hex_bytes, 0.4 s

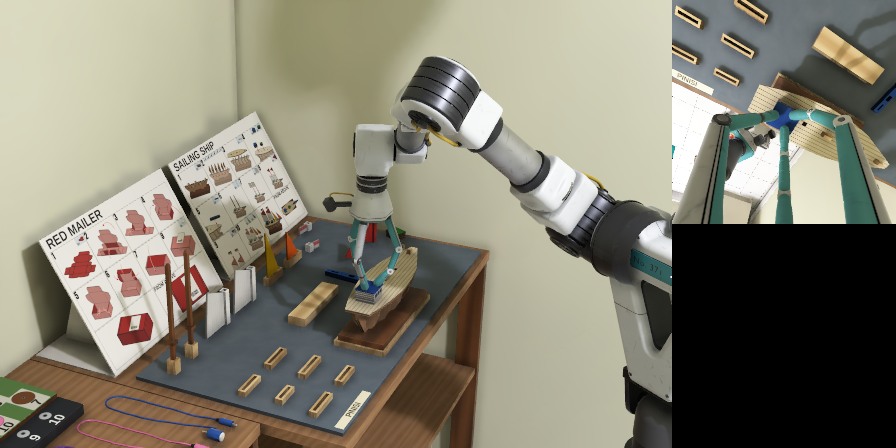R 74 971 1875, -1 100 0, 43 0 90, 18, tips 0 -16 199, 13 8 199, -13 8 199. Base. Camera 1118, 0 41 91, 100 -1 0

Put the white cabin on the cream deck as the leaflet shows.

81B8466F3800800800AAB8006FA8028E487F8017158807FC800800800
